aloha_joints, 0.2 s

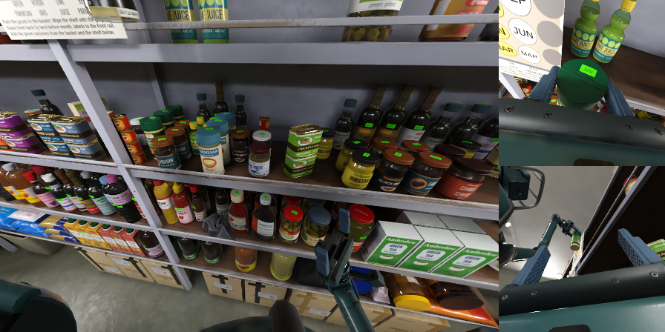R joints -1 7 -16 88 -9 89 -139, 357 -128 1115, 2 29 96, 84 -53 14, 105. L joints 142 45 -68 87 76 -104 -140, 426 285 1614, 91 8 -41, 9 -100 1, 66. Torso joints 494. Base. Head 10 35. Camera 116 16 1440, 81 14 -57, 17 -98 0
[2.475, 0.789, -1.187, 1.512, 1.324, -1.820, -2.442, 0.60, -0.012, 0.129, -0.273, 1.530, -0.153, 1.558, -2.431, 0.96, 0.494, 0.000, 0.000, 0.000, 0.175, 0.611]

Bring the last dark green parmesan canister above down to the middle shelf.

[2.428, 0.915, -1.181, 1.685, 1.319, -1.845, -2.374, 0.51, -0.012, 0.129, -0.272, 1.528, -0.152, 1.560, -2.431, 0.96, 0.494, 0.000, 0.000, 0.000, 0.175, 0.612]
